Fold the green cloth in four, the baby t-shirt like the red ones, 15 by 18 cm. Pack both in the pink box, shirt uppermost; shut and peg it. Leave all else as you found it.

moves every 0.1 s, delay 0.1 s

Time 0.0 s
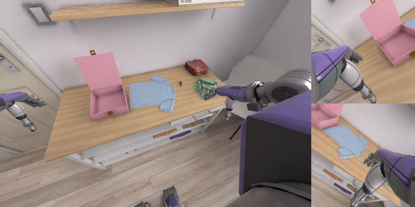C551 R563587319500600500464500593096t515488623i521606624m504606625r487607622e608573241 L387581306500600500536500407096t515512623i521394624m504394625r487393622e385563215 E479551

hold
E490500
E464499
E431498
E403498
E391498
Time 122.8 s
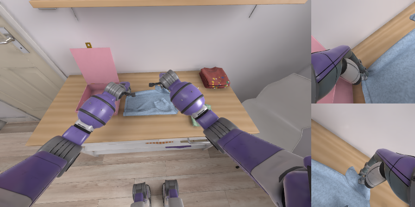C555 R509622371498598519498481598000t515538624i521550625m504546625r487546622e557590278 L454633366499598518502518402000t513460623i521457623m504451626r487453622e423589264 E495555

R503505480506499500500 L500500497506500500500
R503506480506500500500 L500501497506500500500
R503507482505500501500 L500501497506500500500
R502508483505500501500 L500500497506500501500
R502508485506500500500 L500501496506500501500
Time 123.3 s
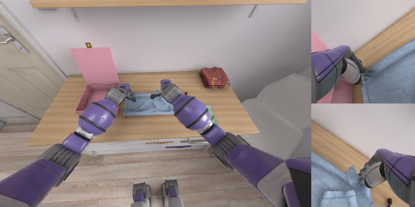C555 R510625361497596529498471596000t515538624i521550625m504546625r487546622e562595267 L454633365498596529502529404000t513460623i521457623m504451626r487453622e423592259 E495555

R502509488506500500500 L501501497506500501500
R502511489505500500500 L501502497505500500500
R502511490505500501500 L500502497505500500500
R501510491505500501500 L499502497505500500500
R501511492505500500500e503504488 L500502497504500501500
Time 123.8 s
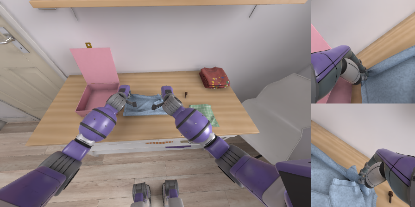C555 R511629356497592538498462592000t515538624i521550625m504546625r487546622e564598257 L454633363497592538502538408000t513460623i521457623m504451626r487453622e424594253 E495555

R501510494504500500500 L500501498504500501500
R501507496 L500501499
hold
L500500500
hold
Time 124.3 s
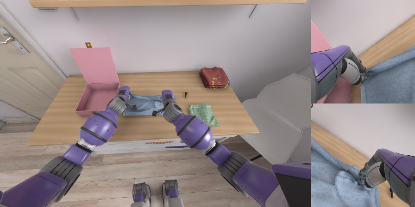C555 R511632354497591542498458591000t515538624i521550625m504546625r487546622e565599255 L454634363497591542502542409000t513460623i521457623m504451626r487453622e425595252 E495555

hold
hold
hold
R501500500
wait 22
R500497500497500500500t506538479i497477488m501491494r500502500 L500498501495500499500t507465481i497516491m501512493r500498500
R500495500495500500500t503519491i499494496m500504498r499512501 L501497503489500499500t504484493i500498499m500496498r500491501
R500494500493500499500t501494499i500513500m500518501r499520500 L501496504486500499500t502513501i502474504m499477500r499472502
R501496500493500499500t500482501i499521500m500523502r500521501 L501498503485500499500t501528502i500467502m499475500r500470501
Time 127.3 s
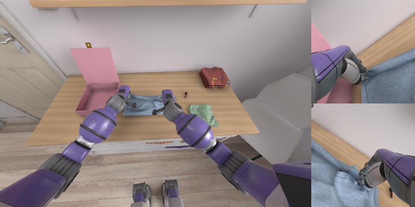C555 R511631353497593538498462593000t515540623i522552626m504550624r487553622e565598257 L454633363498594533502533406000t514459623i522452624m505447626r487447622e423592257 E495555

R500496499493500499500t500478501i499521499m500519500r501512499 L501498503486500499500t501532502i499470501m500480499r501481499
R500497499493500500500t500485501i500513500m500511500r501508499 L502499503486500499500t500518500m500487499r501491498e499486523
R500497499492500500500t500495500i500504500 L501499503486500499500r500496499
R500498500492500499500t500500501 L500499504485500499500i500499500
R500498500492500499500t500501500i500499500 L502499504485500499500
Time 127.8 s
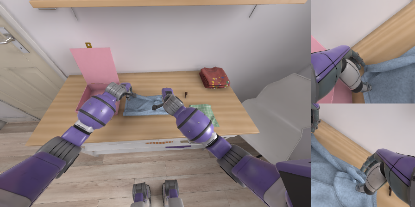C555 R511630352498597525498475597038t515520624i521573625m504572626r488572622e565597262 L455633364499600508503508400052t515487624i521419626m504420625r488420622e424586268 E495555

R500499499493500500500 L502499504487500499500
R500499499496500500500 L501499502492501499500
hold
R500500500 L500500500500500500500
Lt500499500
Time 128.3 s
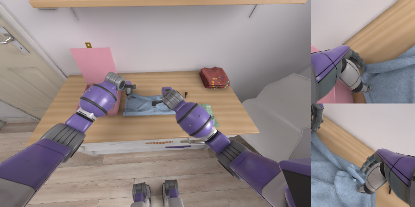C555 R511629352498598517498482598037t515521624i521573625m504573626r488573622e564596264 L455632364501600493502493400053t515487624i521420626m504420625r487420622e426582274 E495555

hold
hold
R501499493496500500500
R501499487493500499500
R502498484490500499500
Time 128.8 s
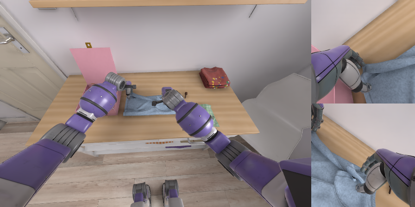C555 R512629350499599514498486599037t515521624i521573625m504573626r488573622e564596264 L455633364500600493502493400052t515487624i521420626m504420625r487420622e426582274 E495555

R502497484489499499500
R503496486491496499500
R504494489495491499500
R507490491497487500500
R508487491499484500500e526490502
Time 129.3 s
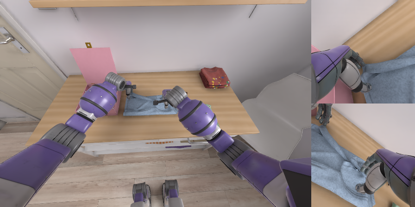C555 R513627342500600501489499599037t515521624i521573625m504573626r488573622e569594265 L455633364500600493502493400052t515486624i521420626m504420625r487420622e426582274 E495555

R510484493500483500500
R511482495500484500500
R512480497499485500500
R512481497499487500500
R511482499500488501500
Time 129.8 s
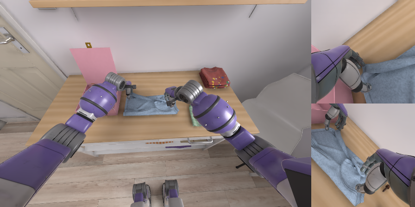C555 R519618339501600500461500592037t515521624i521573625m504573626r488573622e582587266 L455633364500600493502493400052t515486624i521420626m504420625r487420622e426582274 E495555

R510484500500490501500
R507490500500494500500
hold
R500500500
hold
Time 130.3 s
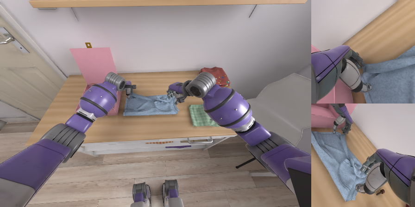C555 R522613339500600500451500587037t515521624i521573625m504573626r488573622e586584267 L455633364500600493502493400052t515486624i521420626m504420625r487420622e426582274 E495555

R499500502499501500500t500497500i500503500m500503500r500504500 L500499501
R496500508498504500500t500492500i500508500m500508500r500508500 L503499504498503500500
R493501514496507500500i500507500 L506498507497507499500
R490503518495509501500 L508497509496510498500
R488504520494511501500 L507497509496511498500
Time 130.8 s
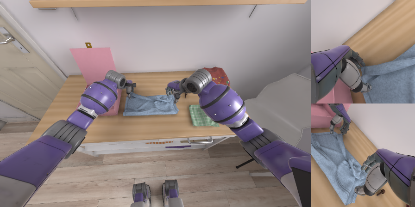C555 R520613344499600495459504591051t515514624i521580625m504580626r488580622e580585272 L457632366501599489494490401052t515486624i521420626m504420625r487420622e428580278 E495555

R486506521494513501500 L507498509496512497500
R485508521494514500500 L506500507495512497500
R485510519494513500500 L505500505495511498500
R484511516494512500500 L504501502496510499500
R485514513495511500500 L502504500497508500500
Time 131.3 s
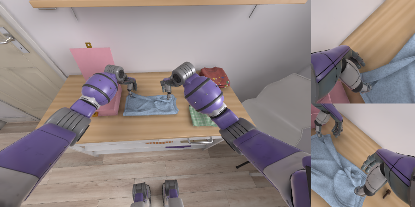C555 R512618353496599484480515597052t515513624i521580625m504581626r488580622e565585281 L460632369502598481473482405052t515486624i521420626m504420625r487420622e432574285 E495555

R487515510496509499500 L501507498498505500500
R489516508497507499500 L501508497499503500500
R490515506498506499500 L501508496499503500500
R493517503 L499505493499501500500
R497517500500501500500 L497501490499499500500
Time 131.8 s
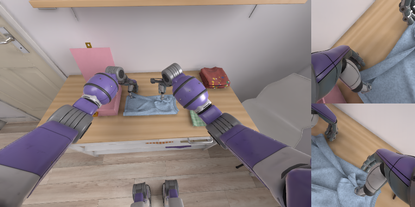C555 R506626357495598479493521598052t515513624i521580625m504581626r488580622e556585284 L461635367500598478467480408052t515486624i521420626m504420625r487419622e433574285 E495555

R500515497 L495500489500498501500
R500510496 L497499489500497500500
R501506494 L497498488500495500500
R501503492 L498496488500494500500
R501501489 L498494489500493500500
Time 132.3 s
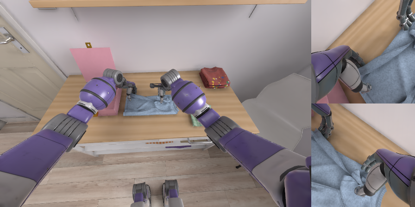C555 R506631354495598479493521598052t515513624i521580625m504581626r488580622e557587281 L459634361501598479474480406052t515486624i521420626m504420625r487419622e427578279 E495555

R501499487 L498492490500492500500
R501499487 L498493490499491500500
R501499487 L499494490500491500500
R501499487 L498496489500491500500
R501499487 L498497489500491500500
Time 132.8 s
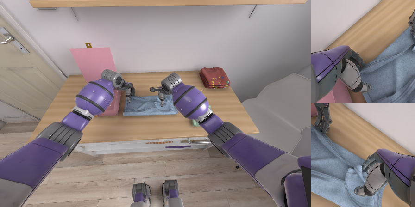C555 R507630348495598479493520598052t515513624i521580625m504581626r488580622e560590277 L458631356504598479489480403052t515486624i521420626m504420625r487419622e424582274 E495555

R501500487 L499499489499492500500
R501501487 L500501489499495500500
R501501487 L500502489500496500500
R501501487e508502493 L500503489500496500500
R501501487 L500503490500497500500
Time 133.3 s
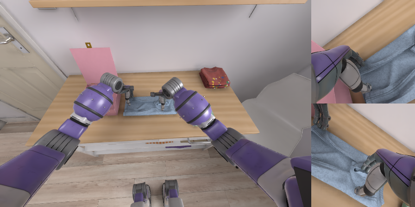C555 R507631341495598479493520598052t515513624i521580625m504581626r488580622e563592273 L458631350507598480499480402052t515486624i521420626m504420625r487419622e422585269 E495555

R501501486 L501503491500498500500e495502494
R501501487 L501503491500498500500
R501500489501500500500 L501502492
R502497490502500500500 L501497493502499500500
R502493492503500500500 L501492494504500500500
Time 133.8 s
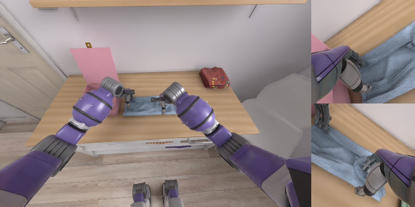C555 R508630335495598481493519598052t515513624i521580625m504581626r488580622e566593268 L458632346507598481502481402052t515486624i521420626m504420625r487419622e419586265 E495555

R502488494504500500500 L500488494504500500500
R503485495504499500500 L500485495504501500500
R507485499505494500500 L500485495504506501500
R512486502505488500500 L499486494505511501500
R514488504505485499500 L498488494505513501500
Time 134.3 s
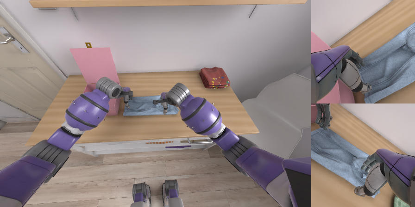C555 R511624333496599488484511598052t515513624i521580625m504581626r488580622e572592266 L458625343505599489495489401052t515486624i521420626m504420625r487419622e415586261 E495555

R514488504505485499500 L499488494505513501500
R514488504505485500500 L499488494505513502500
R516487504505485500500 L498488493505514502500
R515488503505485499500 L499488493505513501500
R514489503505486499500 L498489494504512501500
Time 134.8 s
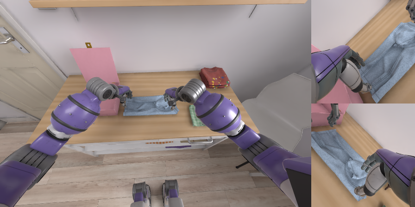C555 R519617336500600497458502591052t515513624i521580625m504581626r488580622e584586266 L457618340501600498471498404052t515486624i521420626m504420625r487419622e407583258 E495555

R509493502503491500500 L499493496502508501500
hold
L500500500
hold
B501500500
R500500500 B510502500
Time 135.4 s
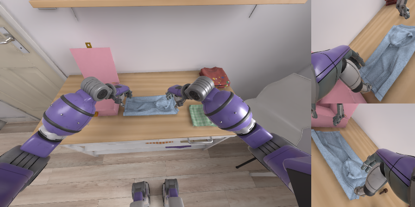C555 R521615336500600500451500587052t515513624i521580625m504581626r488580622e587584266 L457616339500600500464500407052t515486624i521420626m504420625r487419622e405582257 E495555

B524505500
B538507500
B543508499
B537507499
B521504500
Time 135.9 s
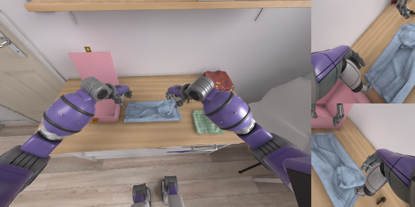C555 R521616336500600500451500587052t515513624i521580625m504581626r488580622e587584266 L457617339500600499465499406052t515486624i521420626m504420625r487419622e405582258 E495555

L501498496501500500500
hold
hold
hold
hold
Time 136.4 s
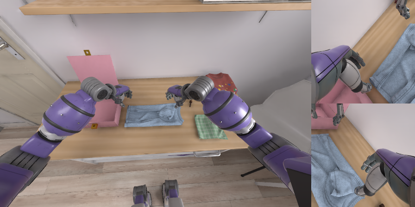C555 R521615337500600500451500587052t515513624i521580625m504581626r488580622e587584266 L457616339500600500465500406052t515486624i521420626m504420625r487419622e405582257 E495555

hold
hold
R495500502500496500500t500504500i500497500m500496500r500497500 L501500493500504500500t500497500i500504500m500503500r500504500
R489500504500492500500t500506500i500498500m500498499 L503500487500509500500t500495500i500503500m500502500
R486500504500490500500t501515498i500493499m500496499r500497500 L503500484500511500500t501484498i500509499m500505499
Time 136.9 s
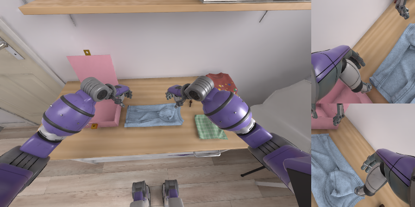C555 R520615337500600500448500585049t515515624i521579625m504579626r488579622e586584268 L457617338500600500461500408049t515485624i521422626m504421625r487421622e404581255 E495555

R485500504500490500500t500502500i500498500m500499500 L503500484500511500500t500498500i500502500m500501500
R484500504500489500500t500509499i500494500m500496500 L504500483500512500500m500501500
R484500505500489500500t499494501i500502500m500499500 L504501482500513500500i500497500
R483500505500488500500i500502500 L504501482500514500500
R482501504500487500500m500501500 L503501483499514500500
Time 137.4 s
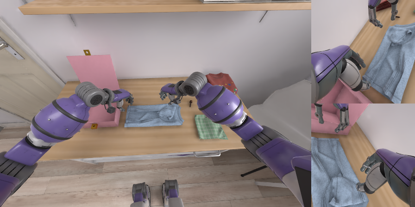C555 R512615339500600500433500574038t515522624i521574625m504575625r488577622e582583274 L459617329500600501442500419043t515482624i521424625m504423625r487423622e399579251 E495555

R481501504500486501500 L503500483499515500500t500501500
R479501504500486501500 L504501484500516499500
R478501504500485500500 L503501484500517499500
R477501503500484500500 L503502486499517500500
R476501502500484500500 L503501489499518500500
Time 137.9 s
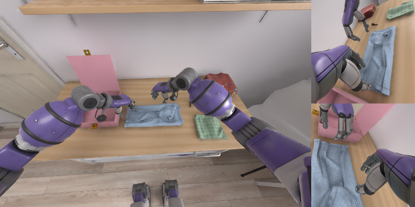C555 R501616341500600500416500554043t515518624i521576625m504576625r488577622e575581281 L461617320500600501421500438044t515483624i521424625m504423625r487423622e394575249 E495555

R475502501500484500500 L503502491500518500500
R473502501501485501500 L502502493500516499500
R472503500501486501500 L501503495500513499500
R471503500500488501500 L501504496500512499500
R469505499500488501500 L501505496500512498500
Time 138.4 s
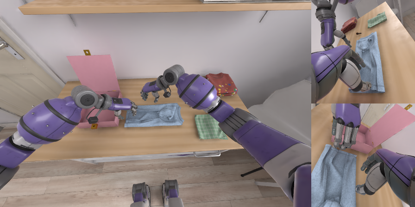C555 R487617342500600500404499529043t515518624i521576625m504576625r488577622e563579288 L462618316501600501407501463044t515483624i521424625m504423625r487423622e394574251 E495555

R469506499500489502500 L501505497500512498500
R470507499500489502500 L501506498500512499500
R472508499501489501500 L501507498500511499500
R475509499501489501500 L500508499500510499500
R478509499500489501500 L500509499500510499500
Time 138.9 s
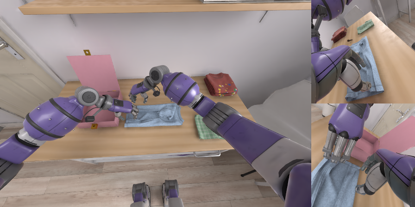C555 R472621341497600500400497509043t515518624i521576625m504576625r488577622e549578292 L463622315503600500402503483044t515483624i521424625m504423625r487423622e396575253 E495555

R483509499500491501500 L500509499500509499500
R487511499500494501500 L500510499500507499500
R490513498500496501500 L500512500500504499500
R492516497 L500515500
R493518497 L500517500500501500500
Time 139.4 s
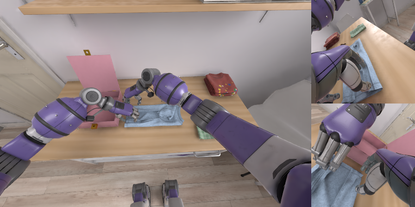C555 R464627341496600499400496496043t515518624i521576625m504576625r488577622e541577293 L463627315505600500400505495044t515483624i521424625m504423625r487423622e398577254 E495555

R496518498 L500517500
R497517499 L500517500
R499517499 L500516500
R500515499 L500515500
R500509500 L500509500
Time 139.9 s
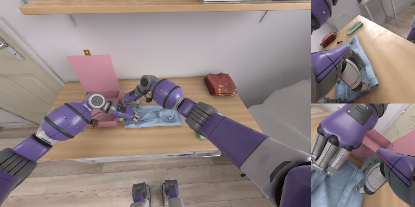C555 R462636340496600499400496496043t515518624i521576625m504576625r488577622e538578291 L463636315505600500400505496044t515483624i521424625m504423625r487423622e401579254 E495555

hold
R501505500t501500500 L499504499500500500500
hold
Rt501503500i500498500m500498500r500497500 Lt500498501i500503500m500503500r500504500
Rt500505500i500496500m500496500r500495500 L500504500t500496500i500505500m500505500r500506500
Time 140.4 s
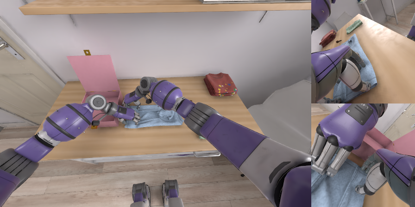C555 R462636340496600500400496496044t515517624i521576625m504576625r488577622e537578291 L463637315505600500400505496044t515482624i521424625m504423625r487423622e400579254 E495555

R501504500i500496500m500496500r500495500
Ri500496500m500496500r500495500 Lt500495500i500505500m500505500r500506500
Ri500496500m500496500r500495500 Li500505500m500505500r500506500
Rt500504500i500496500m500496500r500495500 Li500505500m500505500r500506500
Ri500496500m500496500r500495500 Lt501495500i500505500m500505500r500506500
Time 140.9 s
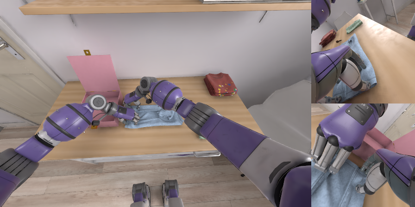C555 R462636340496600500400496496036t515519624i521571625m504570625r488569622e537578291 L463637315504600500400504496034t514480624i521431625m504431625r487433622e400579254 E495555

Rt500505500i500496500m500496500r500495500 Li500505500m500505500r500506500
Ri500496500m500496500r500495500 Lt501495500i500505500m500505500r500506500
Rt501505500i500496500m500496500r500495500 Lt500494500i500505500m500505500r500506499
Rt501505500i500496500m500496500r500495500 Li500506500m500505500r500506499
Rt501505500i500496500m500496500r500495500 Lt501494500i500506500m500505500r500506500
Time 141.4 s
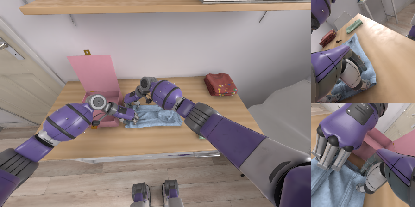C555 R462636340496600500400496496027t515522624i521565625m504564625r488561622e537578291 L463636315504600501400504496024t514477625i521438626m504438625r487442622e400579254 E495555

Rt500506500i500495500m500496500r500495500 Lt501493500i500506500m500505500r500505500
Rt500506500i500495500m500496500r500495500 Lt501493500i500506500m500506500r500505500
Rt500506500i500495500m500496500r500495500 Lt501493500i500507500m500506500r500506500
Rt500507500i500495500m500496500r500495500 Lt501493499i500507499m500506499
Rt500507500i500494500m500495500r500495500 Lt501492499i500508498m500506499
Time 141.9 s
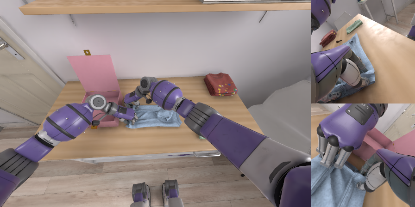C555 R462636340496600500400496496016t515527625i521559626m504558625r488554622e537578291 L463636315505600501400505496010t514471625i521446626m504445626r487451622e400579254 E495555

Rt500507500i500494500m500495500r500494500 Lt501497499m500506499
R501505500500500500500t501503499i500493499m500495500 Lm500506500
Ri500493499m500495500 Lt501489498i499505498m501502499
Ri500493498m500494499 Lt503472491i498514494m501506496
Rm500494499 Lt506458481i497522489m501510493
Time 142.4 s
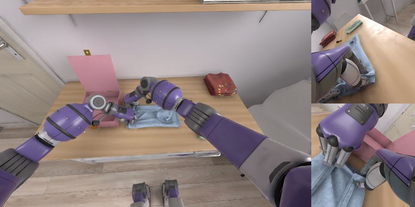C555 R462636340496600500400496496007t515530625i521552626m504552626r488547622e537578291 L463636315505600501400505496004t514470625i521451625m504450626r487452622e400579254 E495555

Rt502519495i499491496m500496497 Lt507456477i497526486m501512493
Rt504534487i498483492m501493495 Lm502512493
Rt506544477i497477487m501489493 Lt507456476i497526485
Lt507455476m503513493
Rt506542477i498475486
